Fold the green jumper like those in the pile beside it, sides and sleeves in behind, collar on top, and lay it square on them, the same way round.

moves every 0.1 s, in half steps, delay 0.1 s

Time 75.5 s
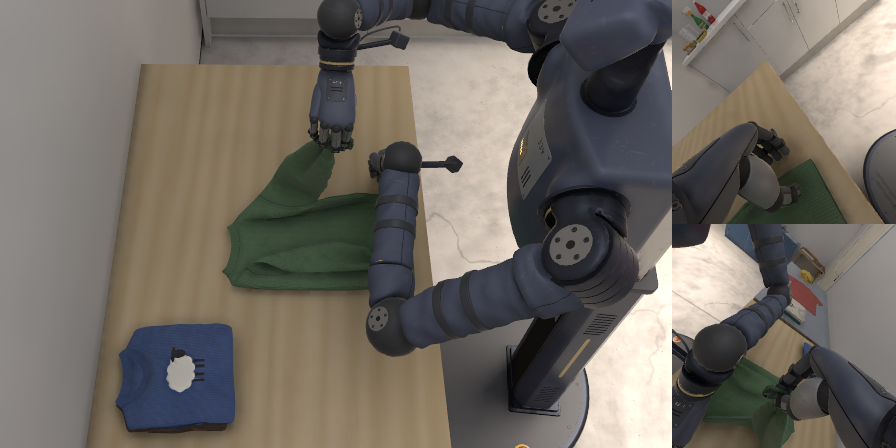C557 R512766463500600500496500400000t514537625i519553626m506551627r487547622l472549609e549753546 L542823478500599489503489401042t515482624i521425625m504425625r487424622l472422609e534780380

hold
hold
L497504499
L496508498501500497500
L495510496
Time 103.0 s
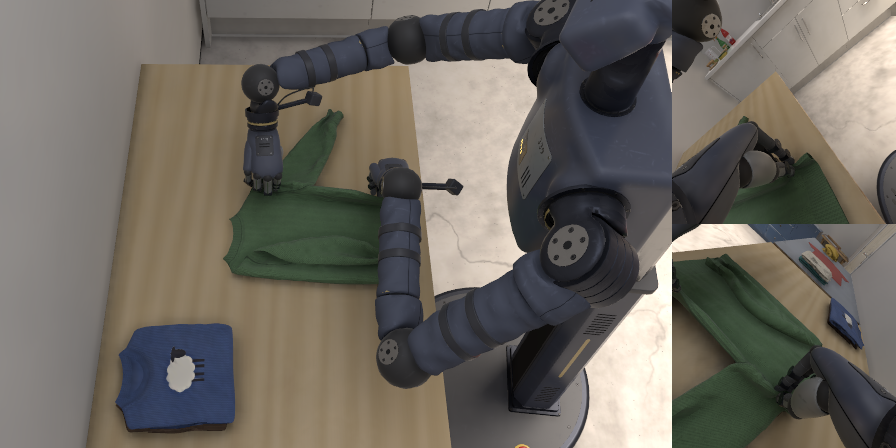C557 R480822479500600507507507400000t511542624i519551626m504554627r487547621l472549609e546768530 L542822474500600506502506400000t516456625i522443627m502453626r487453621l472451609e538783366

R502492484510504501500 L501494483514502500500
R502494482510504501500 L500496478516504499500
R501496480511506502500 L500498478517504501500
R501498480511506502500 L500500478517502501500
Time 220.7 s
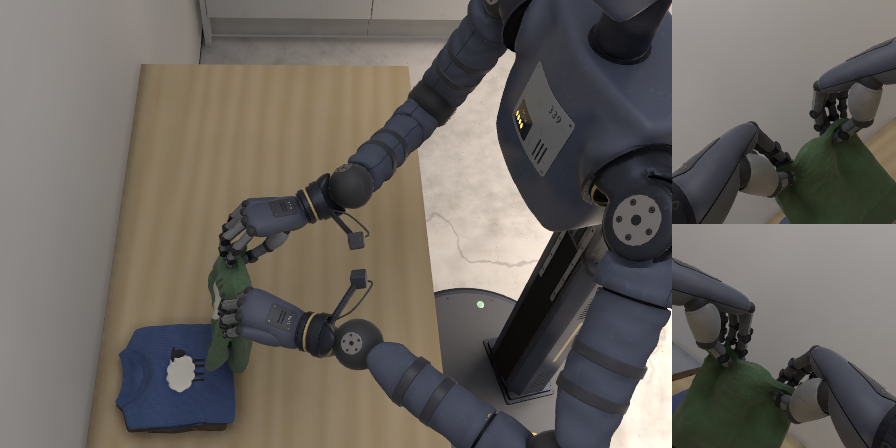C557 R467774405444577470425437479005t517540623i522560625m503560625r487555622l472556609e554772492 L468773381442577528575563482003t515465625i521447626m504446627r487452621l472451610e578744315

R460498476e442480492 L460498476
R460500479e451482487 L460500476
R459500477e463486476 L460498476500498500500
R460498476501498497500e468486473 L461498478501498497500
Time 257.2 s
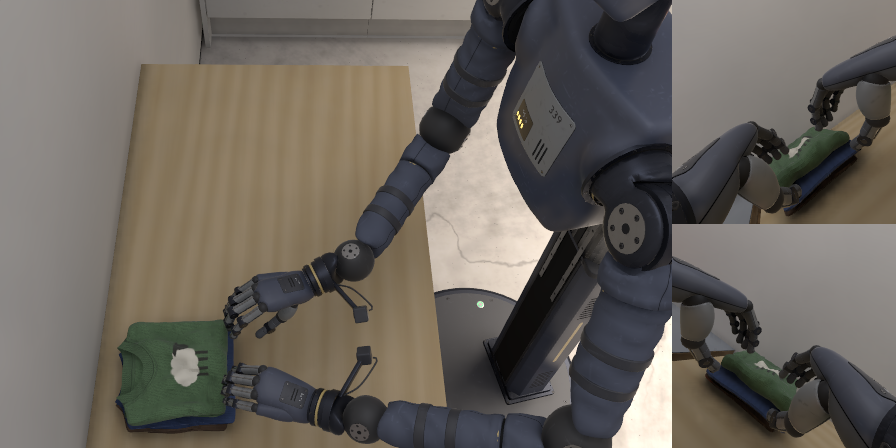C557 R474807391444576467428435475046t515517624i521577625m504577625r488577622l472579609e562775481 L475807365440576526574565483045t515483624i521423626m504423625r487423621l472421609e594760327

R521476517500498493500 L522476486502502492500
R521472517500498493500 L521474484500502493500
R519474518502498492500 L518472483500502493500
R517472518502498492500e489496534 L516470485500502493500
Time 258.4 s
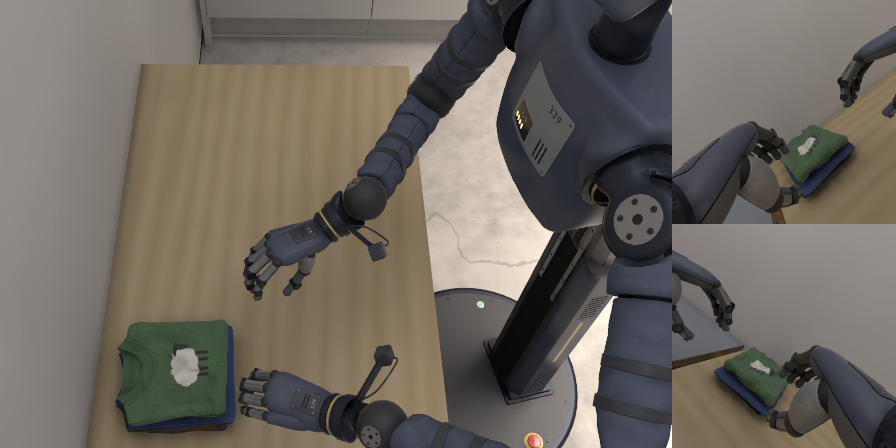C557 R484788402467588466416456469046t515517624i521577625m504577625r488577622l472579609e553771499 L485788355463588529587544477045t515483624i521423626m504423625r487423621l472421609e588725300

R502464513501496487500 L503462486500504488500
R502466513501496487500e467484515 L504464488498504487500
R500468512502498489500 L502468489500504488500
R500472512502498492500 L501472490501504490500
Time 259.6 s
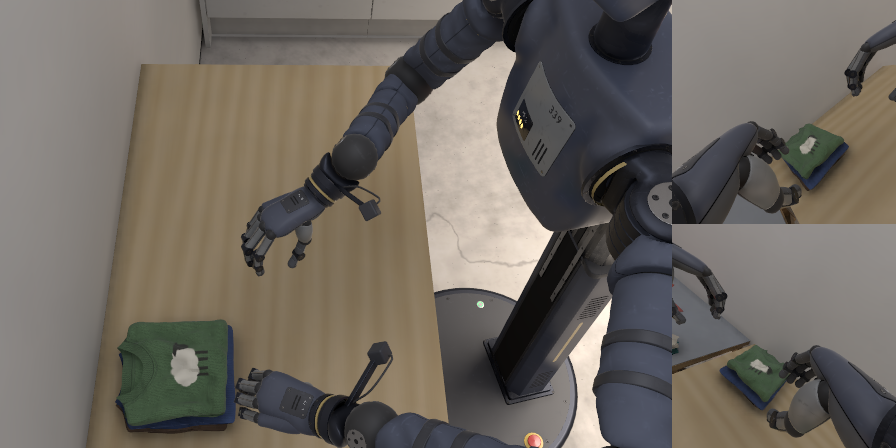C557 R485776406481593467412469465046t515517624i521577625m504577625r488577622l472579609e544767502 L486776351477592531591532473045t515483624i521423626m504423625r487423621l472421609e579699296

hold
hold
hold
hold
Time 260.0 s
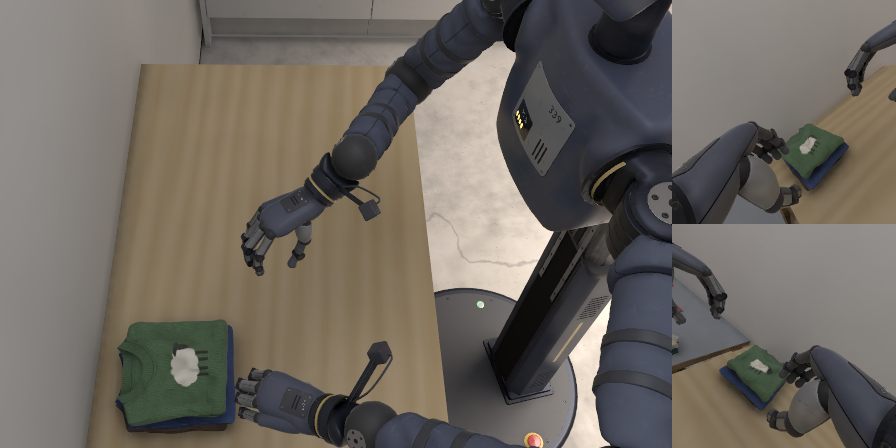C557 R485776406481593467412469465046t515517624i521577625m504577625r488577622l472579609e544767502 L486776351477592531591532473045t515483624i521423626m504423625r487423621l472421609e579699296

done
